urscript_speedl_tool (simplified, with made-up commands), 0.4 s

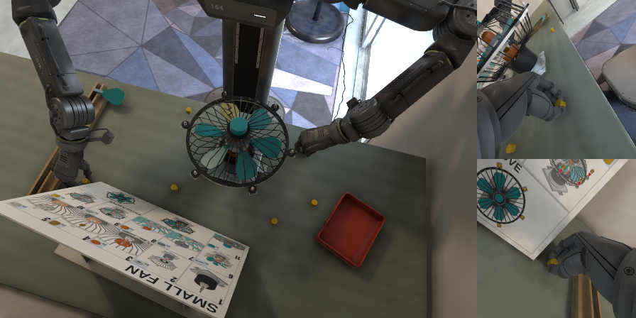R -370 718 269, 0 100 0, -42 0 -91, 8, tips 14 29 105, 20 50 105, 5 49 106, -9 36 47, -18 35 43. L 218 718 375, 0 100 0, 100 0 -2, 7, tips 13 -28 104, 20 -48 105, 5 -48 106, -9 -36 47, -18 -35 43. Base. Camera 732, 3 90 42, 100 -4 0

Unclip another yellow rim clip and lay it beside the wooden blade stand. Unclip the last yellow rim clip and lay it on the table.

right: speedl(in_tool([0.000, 0.000, 0.000, 0.00, 0.00, 0.00]), a=5)
right: rq_move(212)
right: set_thumb([0.000, -0.016, 0.003])
right: set_index([0.002, 0.013, 0.002])
right: set_middle([0.000, 0.015, 0.002])
right: set_ring([0.000, 0.000, 0.000])
right: set_little([0.000, 0.000, 0.000])
left: speedl(in_tool([0.000, 0.000, 0.000, 0.00, 0.00, 0.00]), a=5)
left: rq_move(213)
left: set_thumb([-0.001, 0.018, 0.004])
left: set_index([0.002, -0.016, 0.002])
left: set_middle([0.000, -0.016, 0.003])
left: set_ring([0.000, 0.000, 0.000])
left: set_little([0.000, 0.000, 0.000])
set_base([0.000, 0.000, 0.000])
